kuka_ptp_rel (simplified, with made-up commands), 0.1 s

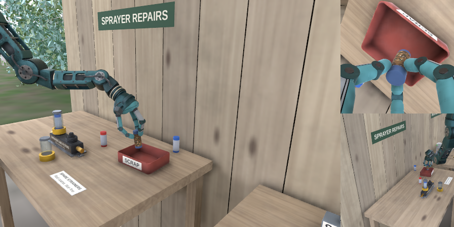R joints 56 28 63 -35 -41 -126, 373 -510 124, 18 -30 -94, 2 95 -30, 23, tips 0 -19 152, 17 10 152, -17 10 152. Torso joints 840. Base. Camera -290 -1110 452, 80 54 -27, 56 -83 2

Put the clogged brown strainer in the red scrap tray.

PTP_REL {A1 0.16, A2 -0.17, A3 0.40, A4 0.33, A5 -0.06, A6 -0.34}
GRIP(7.5)
